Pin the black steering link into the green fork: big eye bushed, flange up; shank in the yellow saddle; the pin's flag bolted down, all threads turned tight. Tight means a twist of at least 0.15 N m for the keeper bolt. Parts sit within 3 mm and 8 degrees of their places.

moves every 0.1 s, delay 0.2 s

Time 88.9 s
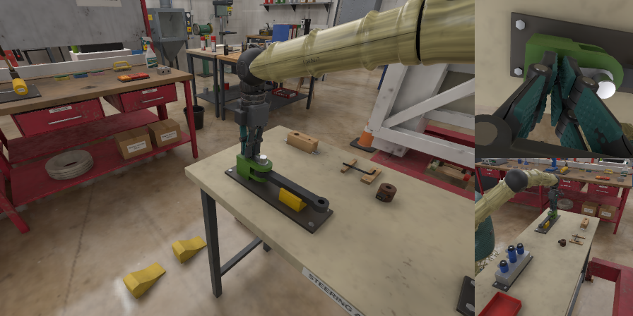C533 R510586392499600500548500413006e586500302

R501499500500555499500
R501498500500555499500
R501498500500550499500
R501498500500530499500
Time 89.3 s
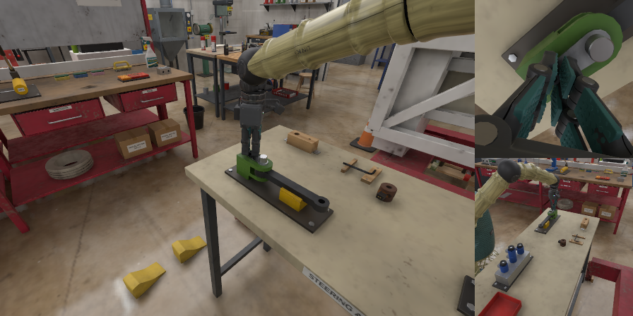C533 R510586392499600500469500405006e574490296

R501498500500510499500
hold
hold
R501498500500477499510
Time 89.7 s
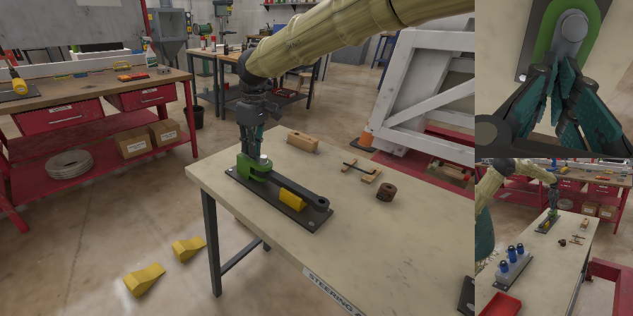C533 R510586392499600500429500430006e566486293

R501498500500453500500
R501499500499444500500
R500501500500444500500e528519513
R498501500500444500500
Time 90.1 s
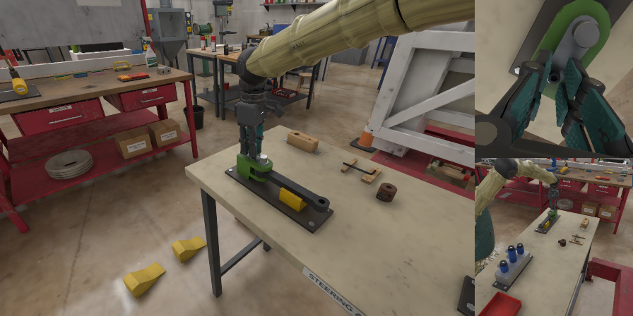C533 R510585392500600500456500410016e572489295

R499500500500444500500
R501501500500444500500
R500501500500444500500
R499500500500444500500
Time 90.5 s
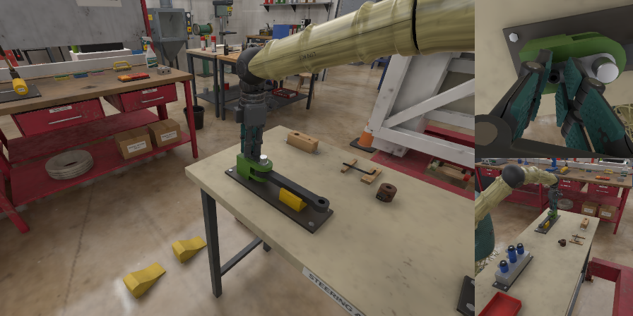C533 R510585392500600500538500407016e584498301

R499500500500445500500
R500501500500444500500
R500501500499444500500
R499501500499444500500
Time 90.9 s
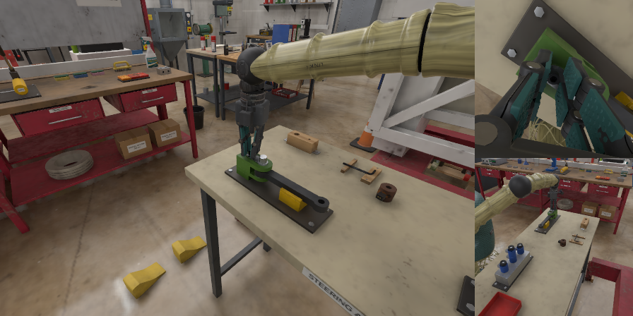C533 R510585392500600500594500466016e593508306

R499501500500444500500
R500500499500445500500
R500500499500446500500
R500500500500447500500
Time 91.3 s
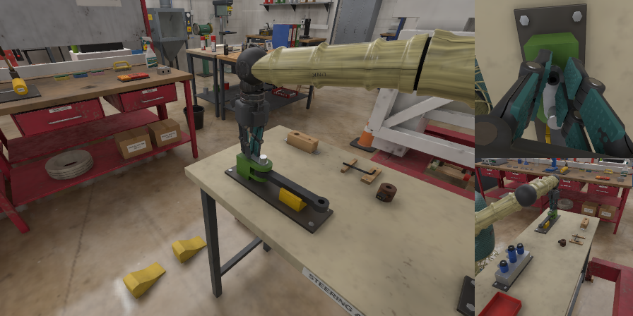C533 R510586392500600500588500547016e599519311

R499500500500447500500
R499500500500447500500
R499501500500446500500
R500501500500447500500
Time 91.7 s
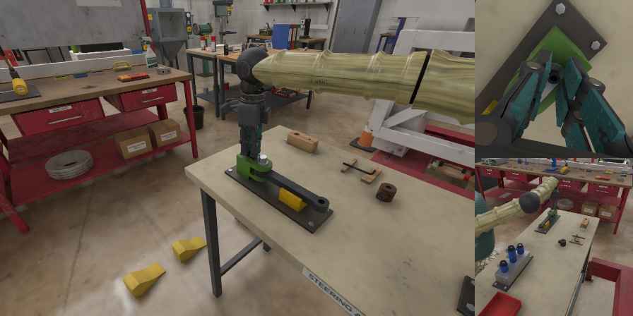C533 R510585392500600500528500596016e602527314

R500500500499447500500
R500499500499447500500
R499500500500447500500
R499501500500446500500
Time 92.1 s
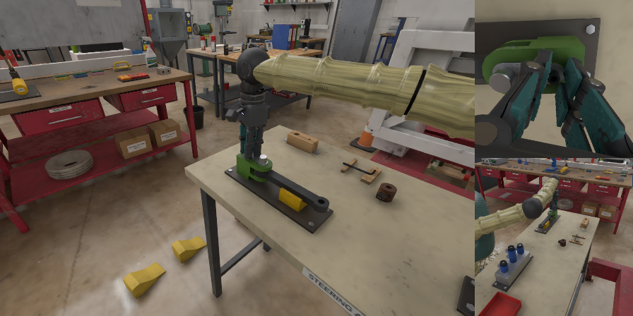C533 R510586392500600500451500587016e604535316

R500500499500446500500
R500500500500447500500
R500500500500447500500
R499500500500447500500
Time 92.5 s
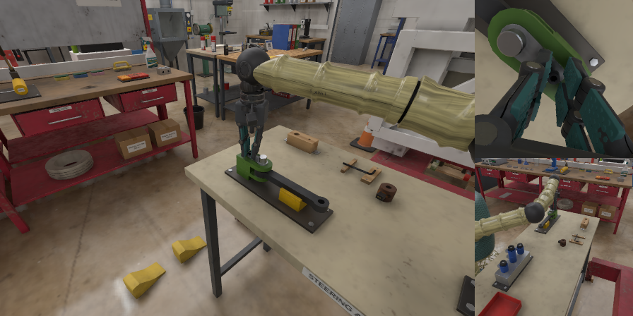C533 R510586392500600500403500525016e605541319

R499500499500448500500
R500500500500454500500
R500500500500472500500
hold
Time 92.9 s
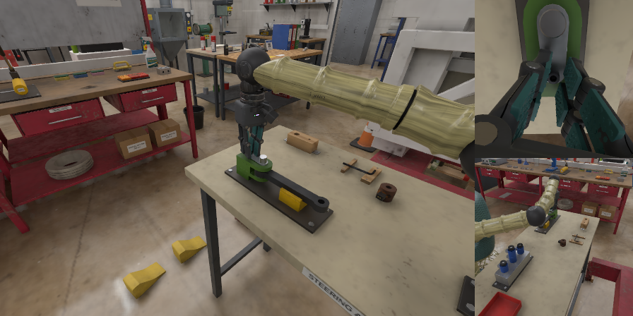C533 R510586392500600500414499449016e605547320

hold
R500500500500500500500
hold
hold
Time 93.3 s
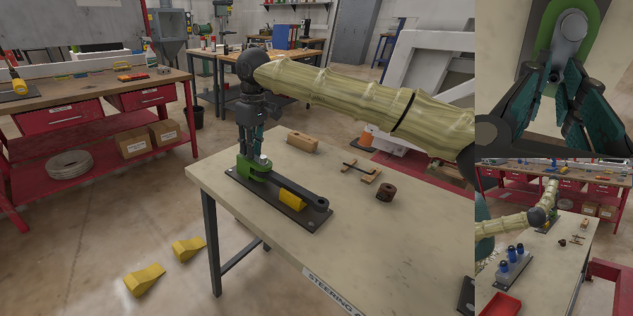C533 R510586392500600500429499430016e605548321

R500500500500521500483
R500500500500543500500
R499499500500551500500
R499499500500552499500e499490497
R499499500500554499500
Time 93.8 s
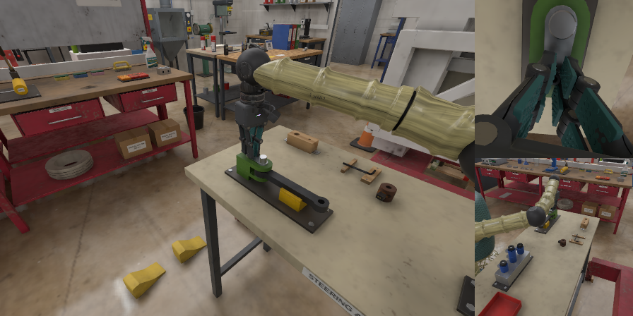C533 R510586392500600499411499455007e605546320

R500499500501554500500
R500499500501553500500
R500499500500553500500
R500498500500554500500
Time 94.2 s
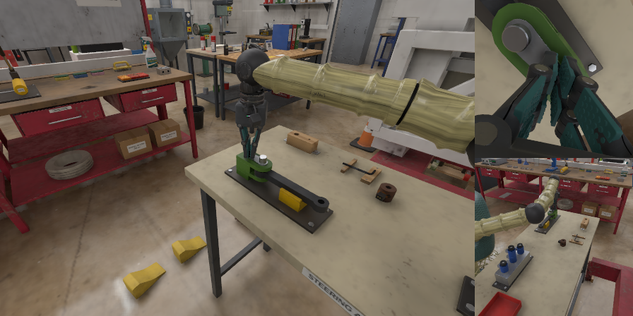C533 R510586392500600500405500531005e605541319

R500498500500553500500
R500498500500553499500
R500498500500553499500
R500498500500553500500
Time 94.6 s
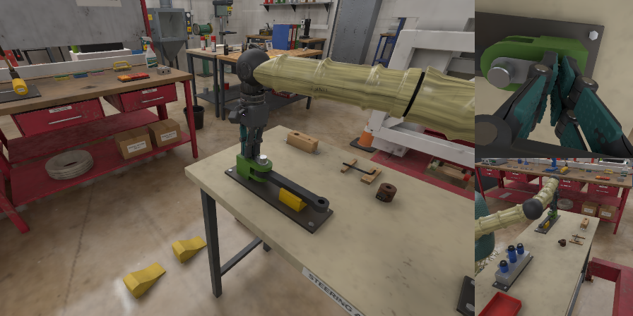C533 R510586392500600500456500590005e604534316

R500498500500554500500
R500498500500554499500
R500498500500553499500
R500498500500553499500
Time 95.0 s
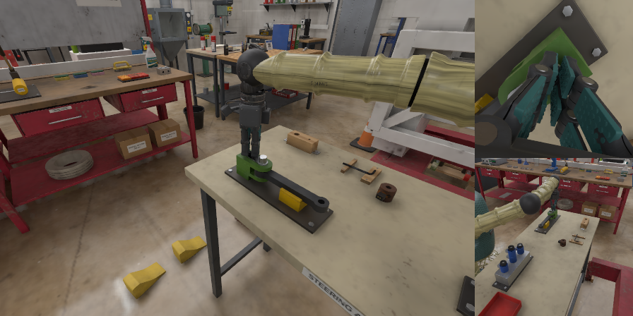C533 R510586392499600499534501594005e602527314

R500498500500555499500
R500498500500556499500
R500498500500556499500
R500498500500556499500
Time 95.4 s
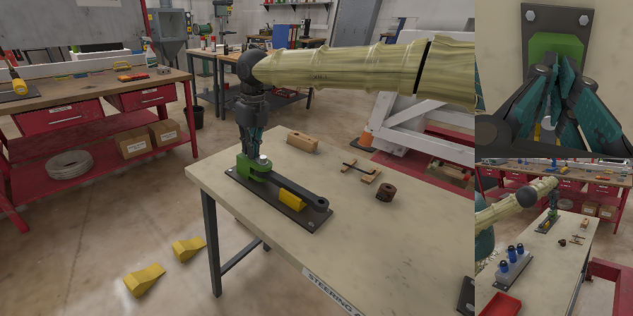C533 R510586392499600499591501541005e598518310

R500498500500556499500
R500498500500556499500
R500498500500556499500
R500497500500556499500
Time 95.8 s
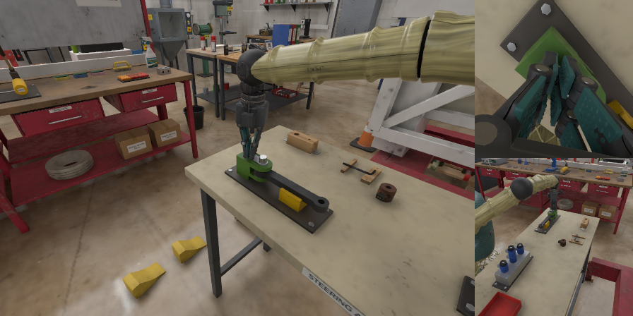C533 R510586392499600499592501460005e593509306

R500497500500556499500
R501497500500556499500
R501497500500555499500
R501497500500556499500
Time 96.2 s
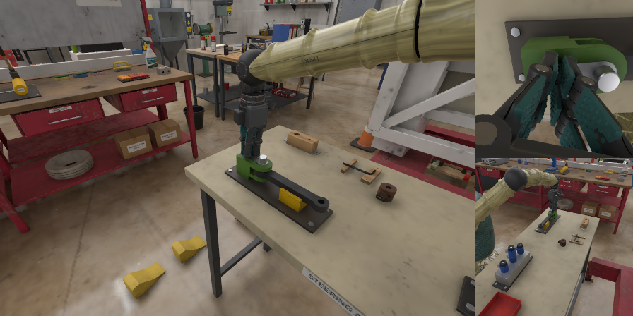C533 R510587392499600500531500405005e584499301

R501497500500556499500
R501497500500551499500
R501497500500531499500
hold
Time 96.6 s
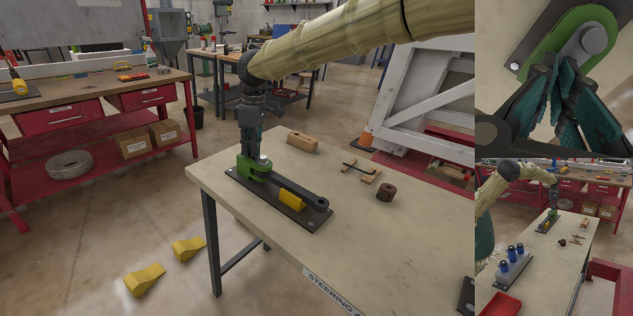C533 R510587392499600500451499413005e573490296

hold
R501497501500496499510
R501497500500476499500e509506504
R500498500500455499500
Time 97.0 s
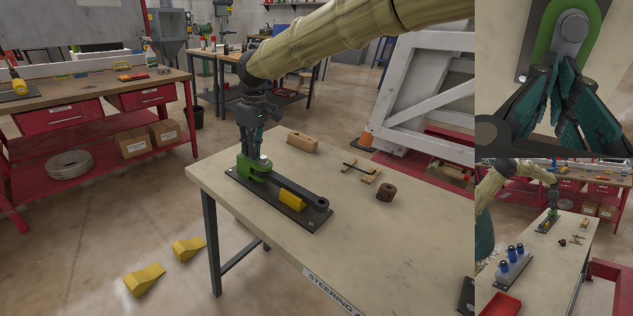C533 R510587392499600500429499430005e568487294

R500501500500446500500
R500501500500444500500
R500501499499444500500
R499500500499444500500
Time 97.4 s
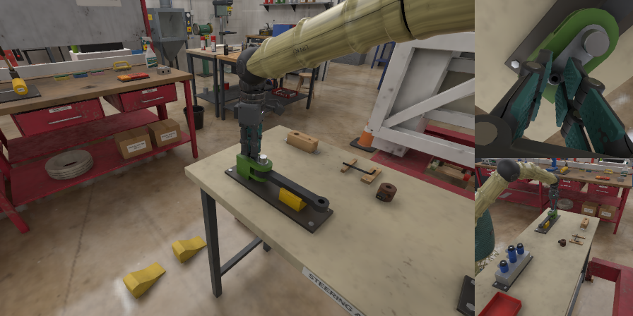C533 R510586392500600500475500403016e576492297

R500500501500444500500
R500501500500444500500
R499500499500444500500
R499501500500444500500
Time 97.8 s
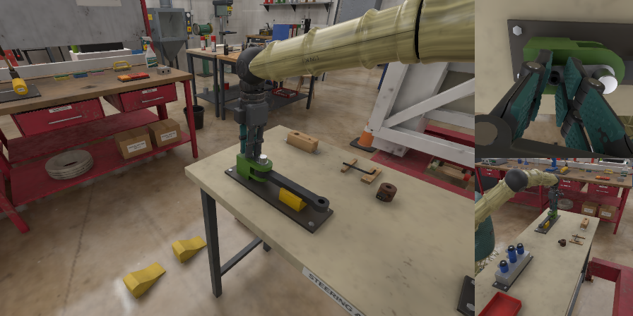C533 R510586392500600500556500417016e587502303

R499501500500444500500
R500500500499444501500
R500500499499444500500
R500501500500444500500
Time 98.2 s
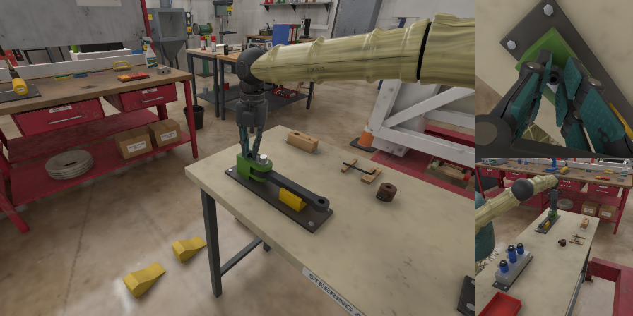C533 R510586392500600500599500486016e595512308

R499500500500445500500
R499500500500446500500
R499500500500447500500
R500500499499447500500
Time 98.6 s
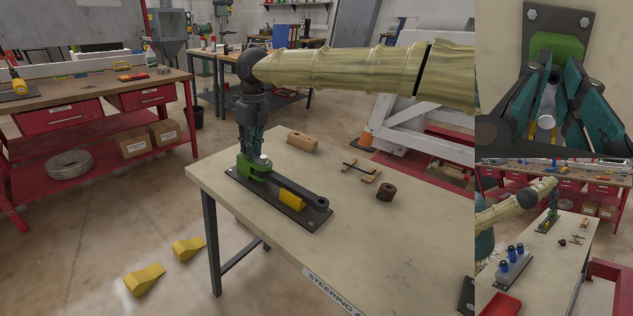C533 R510586392500600500577500564016e600522312

R500500500499447500500
R499501500500446500500
R499500500500446500500
R500500499500447500500
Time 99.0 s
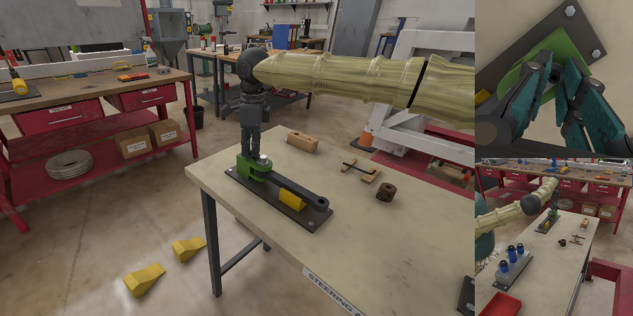C533 R510586392500600499509501600016e603530315

R500500500500447500500
R499500500500447500500
R499500500500446500500
R500500500500446500500
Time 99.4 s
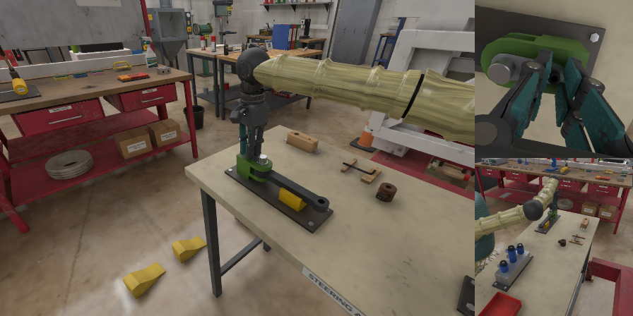C533 R510586392500600500435500576016e604537317

R500501500500447500500
R500501500500447500500
R499500499500447500500
R499499499500448500500
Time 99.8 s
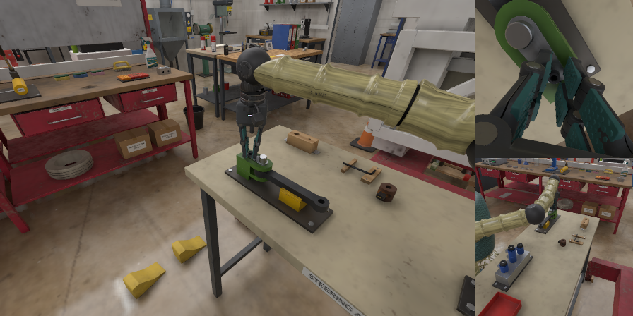C533 R510586392499600500400499506016e605543319

R500500500500454499500
R500500500500472499500
hold
R500500500500499500500
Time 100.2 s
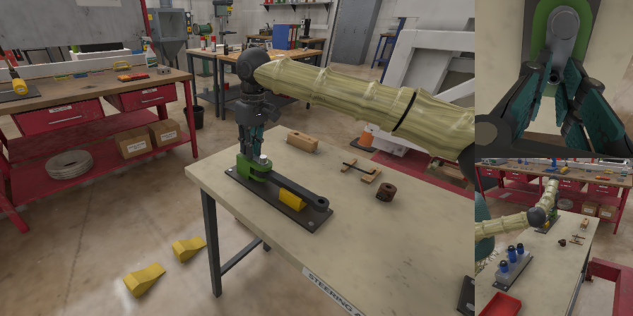C533 R510586392500600500423500436016e605548321

hold
R500500500500505500484
R500500500500523500500
R500499500500542500500
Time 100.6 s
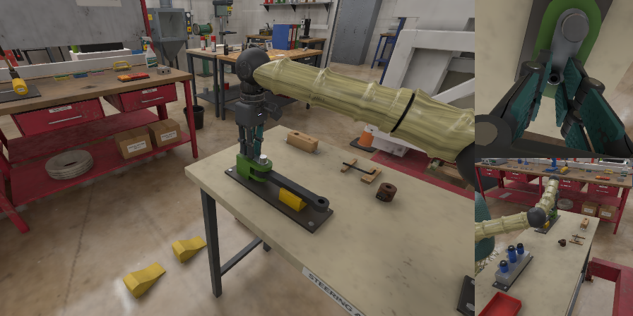C533 R510586392500600500429500430016e605548321

R499499500500551500500e499491498
R499499500500553500500
R499499500500553500500
R500499500500553500500
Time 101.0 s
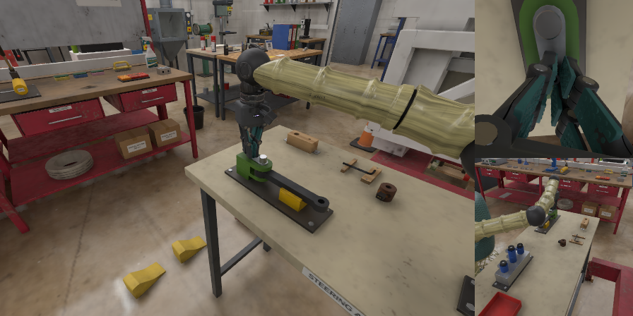C533 R510586392500600500403500474006e605546320

R500499500500553500500
R500499500500553499500
R500499500500554499500
R500499500500554499500
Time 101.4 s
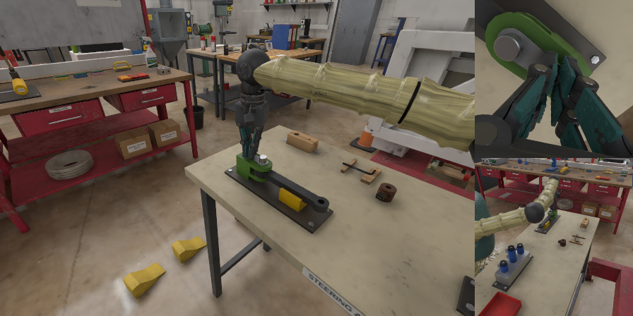C533 R510586392499600499414500551006e605540318

R500499500501553500500
R500499500501553500500
R500499500500554499500
R500498500500553499500
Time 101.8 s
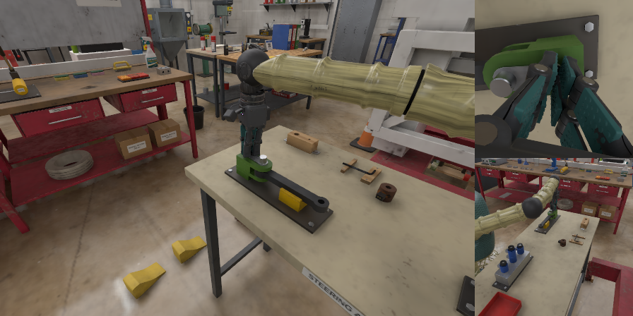C533 R510586392500600500476500597006e604533316

R500498500500553499500
R500498500500554499500
R500498500500554499500
R500498500500553499500
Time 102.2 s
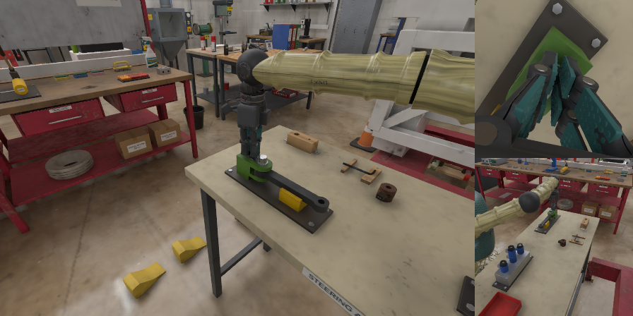C533 R510586392500600499553501585006e601525313

R500498500500553499500
R500498500501554499500
R500498500501556499500
R500498500500556499500
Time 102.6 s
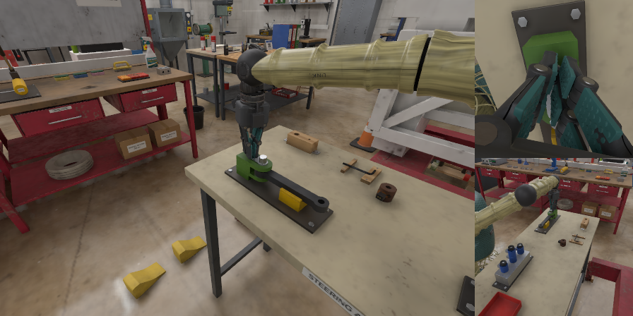C533 R510586392500600499598501521006e597516310

R500498500500556499500
R500498500500556499500
R500497500500556499500
R501497500500556499500
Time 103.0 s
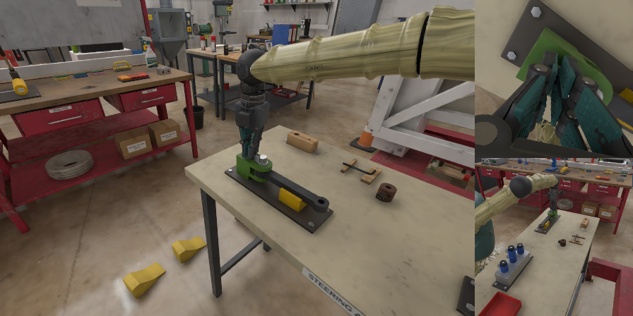C533 R510586392499600499581500442006e591507305

R501497500500556499500
R501497500500556499500
R501497500500556499500
R501497500500556499500
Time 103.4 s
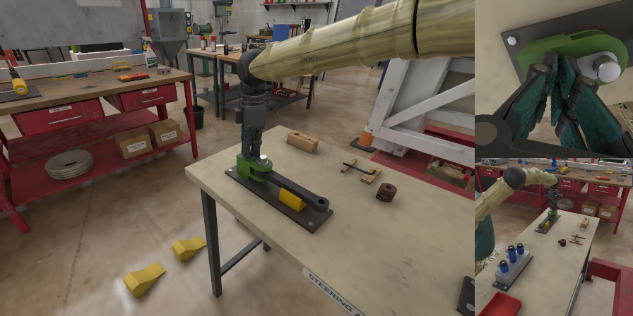C533 R510587392499600499511499401006e582497301

R501497500500550498500
R501496500500531498500
hold
hold
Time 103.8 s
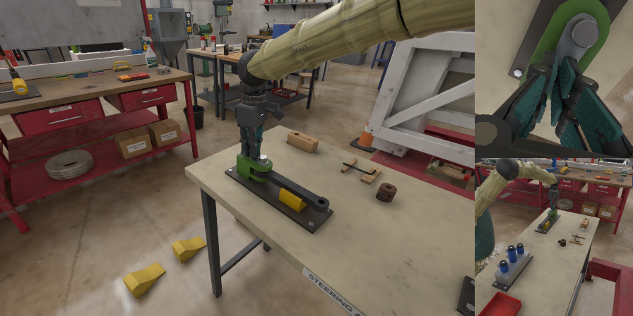C533 R510587392499600499436499423006e570489295

R501497500500496500510
R501497500500476500500
R501497500500455500500
R500500500500446500500
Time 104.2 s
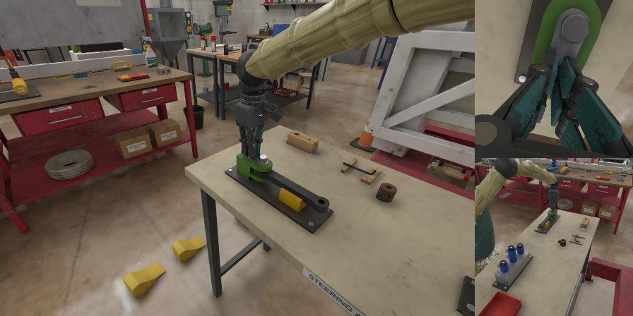C533 R510587392500600499430499429006e569488295

R499501500500444500500
R499501500500444500500
R500501500500444500500
R500501500500444500500
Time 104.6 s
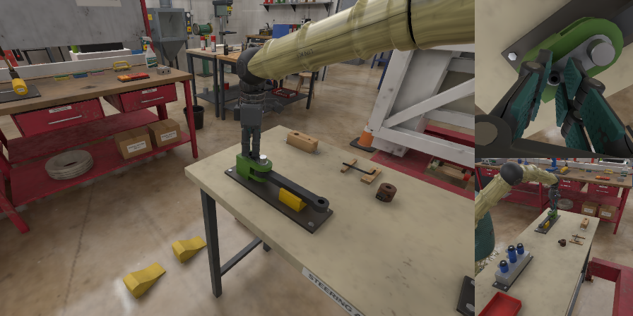C533 R510586392500600500496500400016e580495300

R499500500500444500500
R499500500500444500500
R500501500500444500500
R500501500499444500500
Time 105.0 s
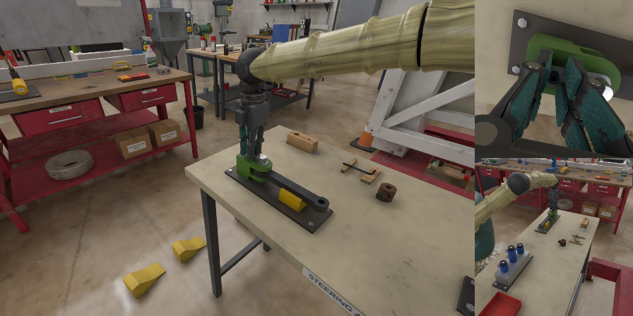C533 R510586392500600500572500431016e590506305

R500500499499445500500
R499500500500446500500
R499500500500446501500
R500501500500447500500
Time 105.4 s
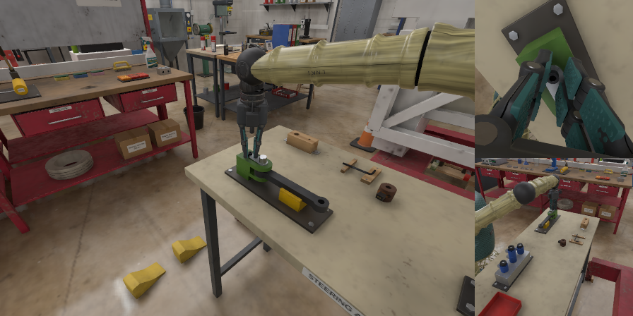C533 R510586392500600500600500507016e597516310

R500501500500447500500
R499500499500447500500
R500500500499446500500
R500500500500446500500
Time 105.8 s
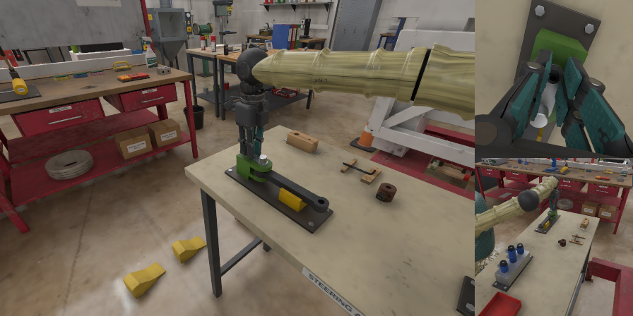C533 R510586392500600500565500576016e601525313

R499501500500447500500
R499500499500447500500
R499500500500447500500
R500500500500447500500
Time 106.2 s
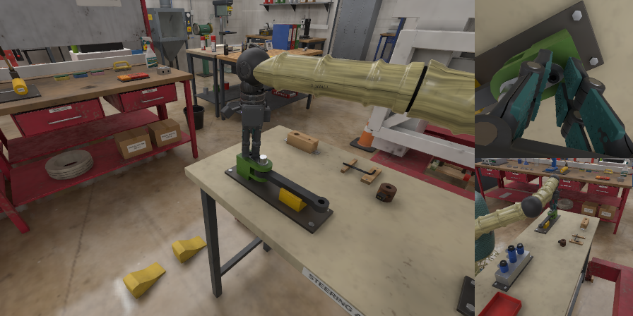C533 R510586392500600500490500600016e604533316

R500500500500446500500
R500500500500446500500
R500500500500447499500
R499500500500447499500
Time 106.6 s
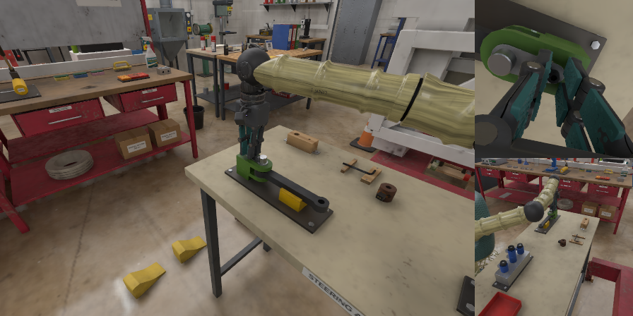C533 R510586392499600500422500562016e605540318

R499500500500447500500
R499500500500453500500
R500501500500473500500
R500500499
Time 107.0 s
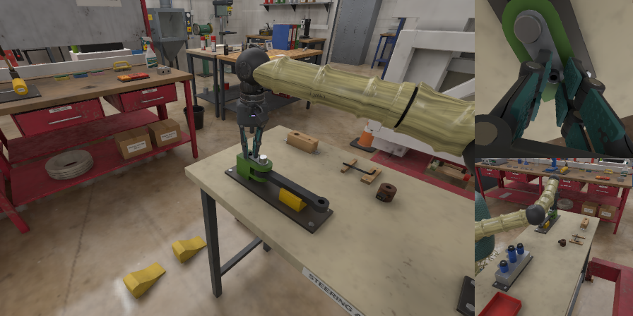C533 R510586392500600500401500488016e605545320

hold
hold
R500500500500500500484
hold
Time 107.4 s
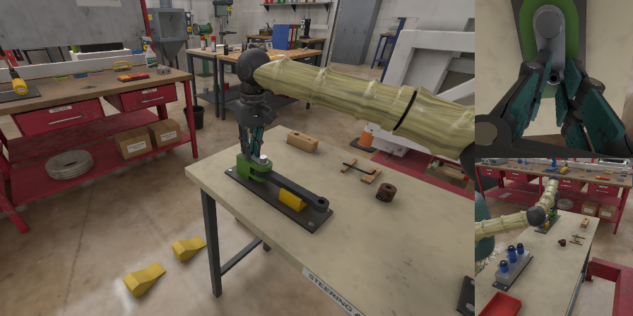C533 R510586392500600500406500465016e605547320

hold
hold
R499500500500506500500
R499500500500526500500
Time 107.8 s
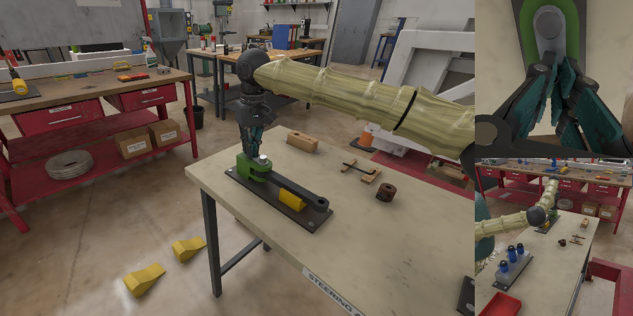C533 R510586392500600500406500465006e605547320

R499500500500545500500
R500500500500552500500e499490497
R500500500500552500500
R500499500500553500500
